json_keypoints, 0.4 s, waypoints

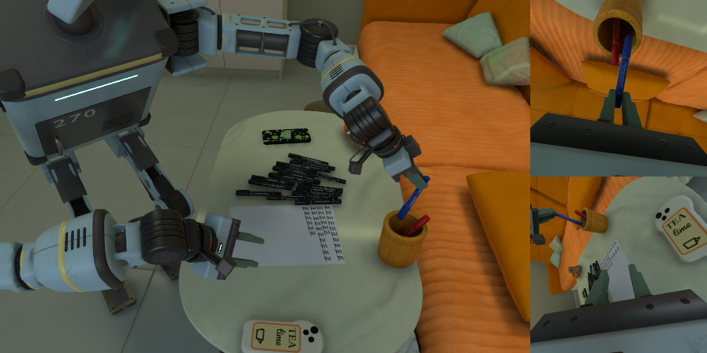R 589 103 186, 14 76 -64, 39 -63 -67, 36. L 691 489 232, 47 49 -73, -71 70 1, 13. Camera 987 -180 802, -60 47 -65, 62 78 0
{"right": {"points": [571.7, 12.0, 262.9, 577.6, 120.7, 205.1, 599.5, 85.4, 167.8]}, "left": {"points": [634.7, 430.2, 319.6, 679.5, 500.7, 231.8, 702.9, 477.7, 231.5]}}

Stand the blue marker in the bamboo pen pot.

{"right": {"points": [571.7, 12.0, 262.8, 577.6, 120.7, 205.1, 599.5, 85.4, 167.8]}, "left": {"points": [632.6, 431.4, 253.5, 682.4, 497.6, 166.1, 696.8, 483.5, 165.9]}}
